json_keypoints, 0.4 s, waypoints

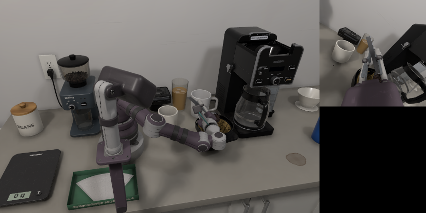R 285 -26 181, 2 100 2, 64 -2 77, 11. Camera 32 -668 601, 15 84 -53, 98 -17 0
{"arm": {"points": [282.7, -146.3, 179.6, 275.1, -26.0, 169.8, 294.8, -26.7, 193.2]}}

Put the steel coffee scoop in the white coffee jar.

{"arm": {"points": [269.7, -152.1, 135.8, 276.7, -37.2, 171.2, 288.0, -44.3, 186.5]}}
